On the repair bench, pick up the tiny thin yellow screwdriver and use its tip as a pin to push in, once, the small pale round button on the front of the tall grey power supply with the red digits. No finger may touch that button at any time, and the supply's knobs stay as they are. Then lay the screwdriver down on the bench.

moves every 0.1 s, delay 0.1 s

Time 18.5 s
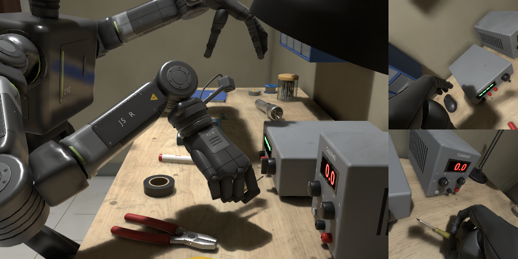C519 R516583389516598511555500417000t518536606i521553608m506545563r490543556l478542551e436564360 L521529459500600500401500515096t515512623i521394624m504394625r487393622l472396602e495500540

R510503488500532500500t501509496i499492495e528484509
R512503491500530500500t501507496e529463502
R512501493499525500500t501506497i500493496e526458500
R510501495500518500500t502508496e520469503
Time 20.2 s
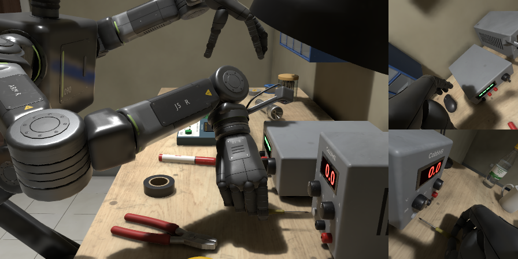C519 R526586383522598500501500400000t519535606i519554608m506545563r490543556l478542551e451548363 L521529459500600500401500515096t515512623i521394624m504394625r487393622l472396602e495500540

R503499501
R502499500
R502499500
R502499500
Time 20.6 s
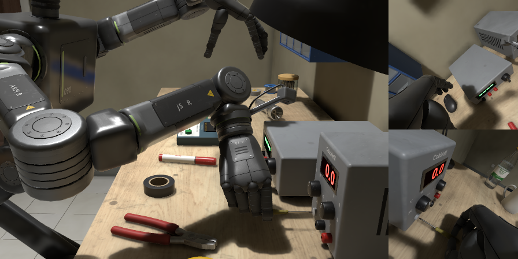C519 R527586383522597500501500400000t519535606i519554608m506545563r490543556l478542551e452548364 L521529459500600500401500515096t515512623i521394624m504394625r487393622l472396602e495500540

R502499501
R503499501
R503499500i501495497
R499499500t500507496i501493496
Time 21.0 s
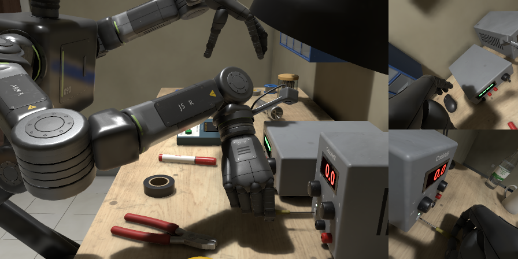C519 R528586383522597500501500400000t518535606i519554608m506545563r490543556l478542551e452549364 L521529459500600500401500515096t515512623i521394624m504394625r487393622l472396602e495500540

R497499500
Rt501507496
hold
hold
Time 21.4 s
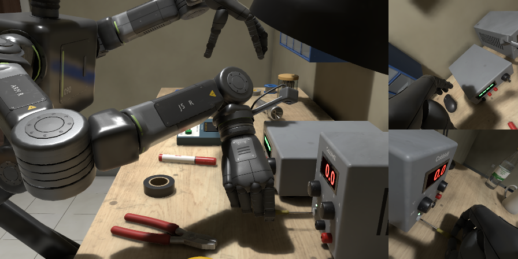C519 R528586383523597500501500400000t518535606i519554608m506545563r490543556l478542551e452549364 L521529459500600500401500515096t515512623i521394624m504394625r487393622l472396602e495500540

hold
R490498502500501501500t500505498i501495498
R482499504500502502500e496497496
R481504507500502502500e497494496
R488509507500503502500e502493499
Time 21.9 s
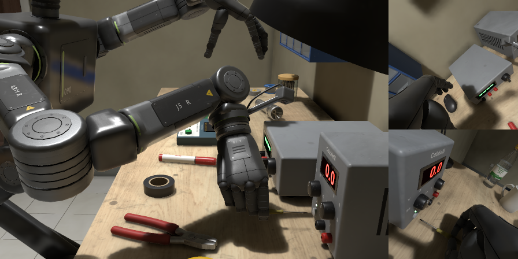C519 R525586384521598500500500400000t518535607i519553608m506545563r490543556l478542551e451548363 L521529459500600500401500515096t515512623i521394624m504394625r487393622l472396602e495500540

R494511506e504495502
R498511503e503498502
R499508501e501499501
R499505500
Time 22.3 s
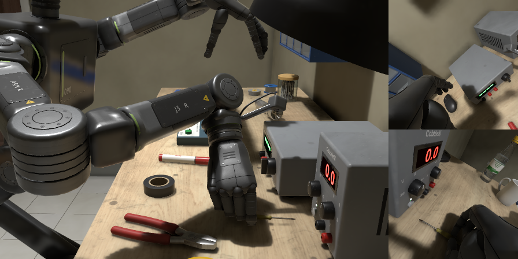C519 R522590386519598499497500400000t518535607i519553609m506545563r490543556l478542551e451546363 L521529459500600500401500515096t515512623i521394624m504394625r487393622l472396602e495500540

hold
R499500500
hold
hold
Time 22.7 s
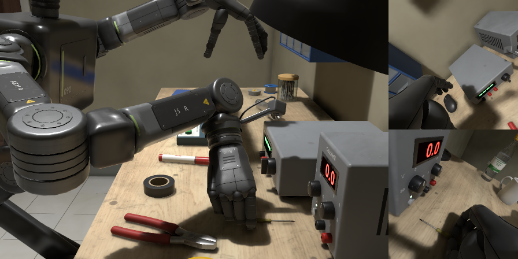C519 R522591386520598500498500400000t518535607i519553608m506545563r490543556l478542551e451546363 L521529459500600500401500515096t515512623i521394624m504394625r487393622l472396602e495500540

Rt500502499i500498499
R499499500t500500501i500499500
Rt500499500i500501500
R499498500t500498500i500502500
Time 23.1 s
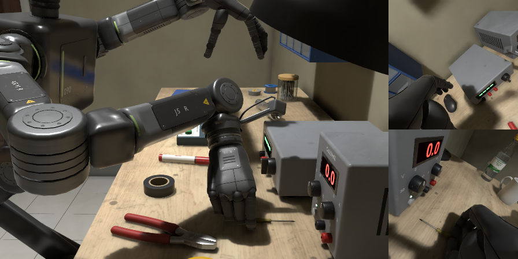C519 R522591386519598500498500400000t518535607i519553608m506545563r490543556l478542551e451546363 L521529459500600500401500515096t515512623i521394624m504394625r487393622l472396602e495500540

R499498500t500497500i500503500
R499497500t500497500i500503500
R499494500t500492501i499510500m500499504r500498504l501498502
R499489500t499489500i498515499m500498507l500499502e503490500
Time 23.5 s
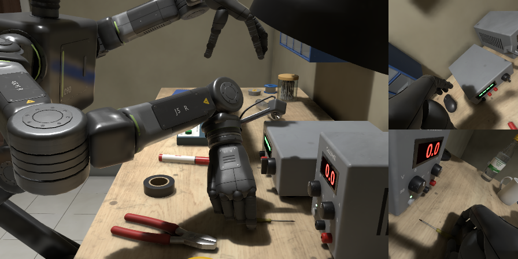C519 R522591386519598500498500400003t518532607i519556608m506545563r490543556l478542551e451546363 L521529459500600500401500515096t515512623i521394624m504394625r487393622l472396602e495500540

R498480500500498499500i498513499m500498507r500498507l500498506e500483496
R495470500500496497500m500500506l500499504e496476493
R489462500501493495500m500501504r500500504e486474487
R483459500501491494500m500501503r500500502l501500502e479477484
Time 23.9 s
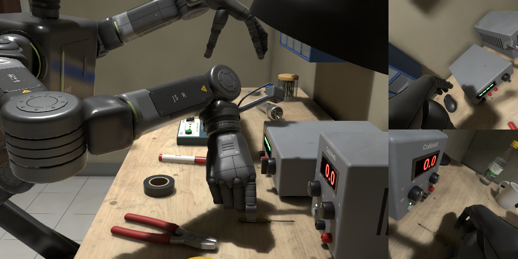C519 R521584386521598500500500400020t517522607i517571608m506543571r490540563l478540556e450540361 L521529459500600500401500515096t515512623i521394624m504394625r487393622l472396602e495500540

R476462500501490494500r500500502
R473466501500490494500m500500501r500500502l500500502
R477475500500492495500
R485484500500495497500l500500501
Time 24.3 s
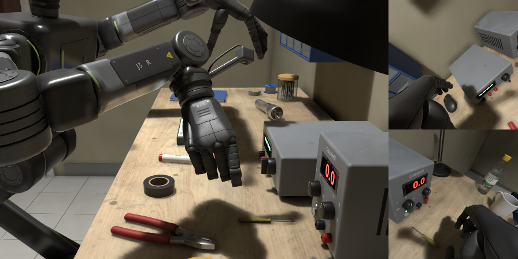C519 R513568386529595504514500401021t517521607i517572608m506543574r490540565l479539558e440532354 L521529459500600500401500515096t515512623i521394624m504394625r487393622l472396602e495500540

R492492500
hold
R499499500501500500500
hold
